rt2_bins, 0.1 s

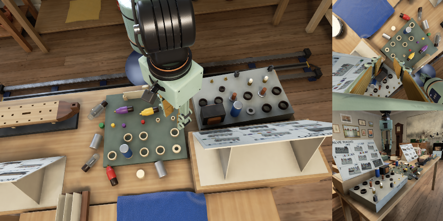R 731 -453 284, 1 0 -100, -100 1 -1, 48. Base. Camera 963 -644 880, -39 27 -88, 68 73 -8

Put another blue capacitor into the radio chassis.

0 120 113 125 130 128 152 185 128 128 128
